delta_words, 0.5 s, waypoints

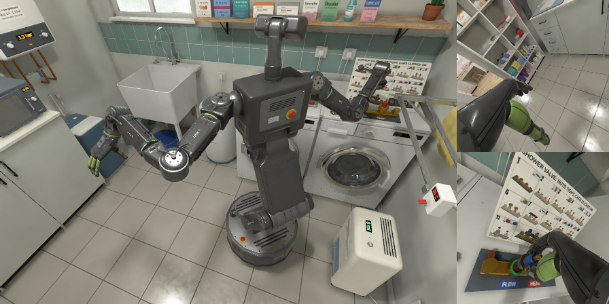R 839 707 1230, -1 100 0, 68 0 73, 17, tips 15 30 124, 24 62 125, 6 62 126, -10 42 56, -22 41 51. L -511 616 613, 1 100 1, 80 -1 60, 96, tips 15 12 123, 21 -106 124, 4 -106 125, -13 -107 122, -28 -104 102. Base. Camera 1700, -4 68 73, 100 5 0

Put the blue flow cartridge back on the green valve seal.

R left 1 down 26 near 2 tipaway 0 close 15t501511497i499495498m500494497r500500500l500500500 L right 0 tipaway 0 B500500500
